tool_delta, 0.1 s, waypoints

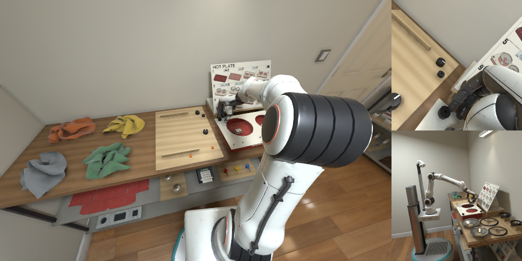R 178 529 640, 0 100 1, -38 -1 93, 26, tips 21 43 176, 34 92 178, 9 89 178, -14 57 94, -30 55 85. Base. Head -5 45. Camera 621, 0 71 71, 100 0 0

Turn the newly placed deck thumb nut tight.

R508514500500500500497t500500500i499494499m500499500r500501499l500500499 B500500500 E500499
